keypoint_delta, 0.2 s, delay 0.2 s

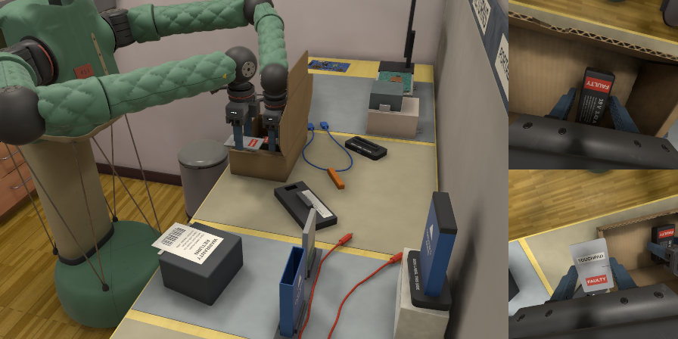R -49 577 1055, 0 100 1, 33 -1 95, 57. L 42 685 1232, 0 100 0, 33 0 95, 61. Base. Camera 711, -2 54 84, 100 4 0

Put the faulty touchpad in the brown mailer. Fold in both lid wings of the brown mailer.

R512503519502499507498499493 L498438505496500500500499499 B500500500
